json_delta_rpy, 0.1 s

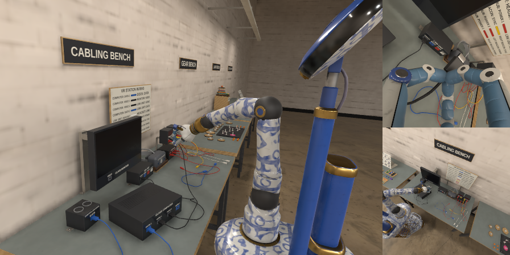R 542 -224 326, 78 -26 -57, 0 -91 42, 0, tips 0 -8 133, 5 4 131, -7 7 134. Base. Camera 91 878 702, 30 -92 -24, -94 -32 6

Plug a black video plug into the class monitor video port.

{"arm": {"position": {"x": -8.1, "y": 13.7, "z": 9.6}, "rotation": {"roll": -0.2, "pitch": -1.4, "yaw": 0.8}, "grip": 0.17}}
